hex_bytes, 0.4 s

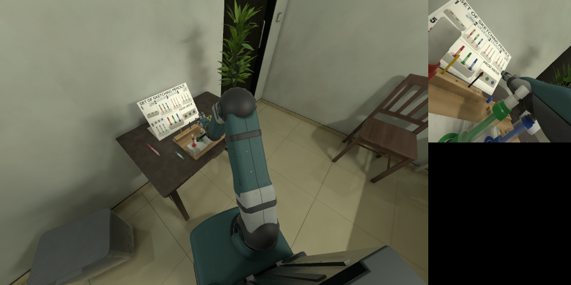R -66 648 695, -12 89 44, -26 -45 85, 29, tips 55 104 74, 27 143 97, 4 153 102. Base. Camera 728, 0 75 66, 100 0 0

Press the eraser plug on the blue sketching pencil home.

803836799800800800B25800800800800800800800800800800800800
